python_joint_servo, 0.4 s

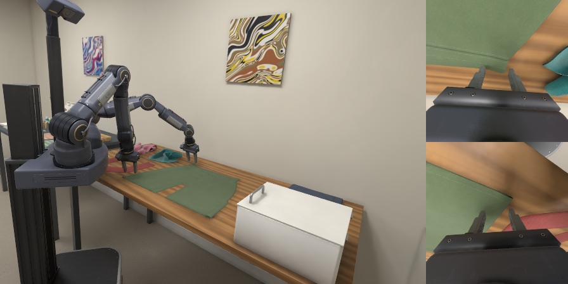R joints -55 63 -13 122 -35 -4 18, 291 78 48, 11 23 -97, -91 42 0, 52. L joints -7 76 -23 49 -10 45 44, 695 232 49, 21 16 -97, -60 80 0, 52. Torso joints 593. Base. Camera 310 -1266 550, 32 92 -23, 95 -31 8
right.servo_j([-0.957, 1.105, -0.229, 2.127, -0.616, -0.078, 0.308])
right.gripper.move(0.052)
left.servo_j([-0.121, 1.320, -0.402, 0.853, -0.171, 0.794, 0.764])
left.gripper.move(0.052)
torso.move(0.593)
base.move(0.000, 0.000, 0.000)

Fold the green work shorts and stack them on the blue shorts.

right.servo_j([-0.973, 1.169, -0.256, 2.113, -0.600, -0.133, 0.307])
left.servo_j([-0.108, 1.362, -0.402, 0.823, -0.170, 0.779, 0.769])
